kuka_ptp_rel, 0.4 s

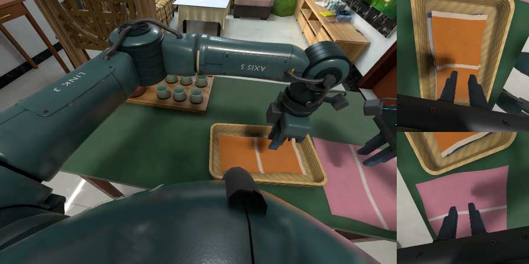R joints 103 76 -104 116 -88 88 -51, 383 -352 105, -1 -1 -100, 100 2 -1, 22. L joints 91 -7 -90 81 -88 90 -1, 383 -127 105, -1 1 -100, -100 -1 1, 22. Torso joints 285. Base. Head 12 52. Camera 103 16 455, 60 13 -79, 21 -98 0

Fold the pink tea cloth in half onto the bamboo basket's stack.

R: PTP_REL {A1 -0.06, A2 0.07, A3 -0.03, A4 -0.08, A5 -0.03, A6 -0.09, A7 -0.15}
L: PTP_REL {A1 -0.01, A2 -0.10, A3 -0.01, A4 -0.12, A5 0.00, A6 0.03, A7 -0.02}
SET_base({forward 0.0, left -16.7, turn_left 0.09})
